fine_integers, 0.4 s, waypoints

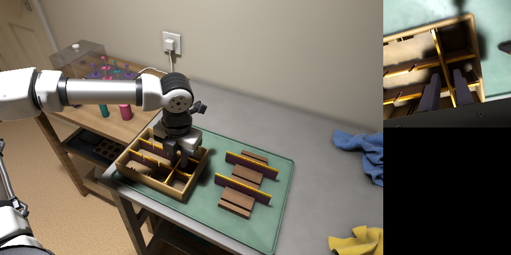R 636 -58 66, 1 0 -100, -29 -96 0, 22. Camera 253 -158 575, 70 12 -70, 18 -98 1
63551,-5785,6590,31056,-4671,92,2226

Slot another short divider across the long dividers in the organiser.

63009,-8273,9465,29931,-9469,107,2226
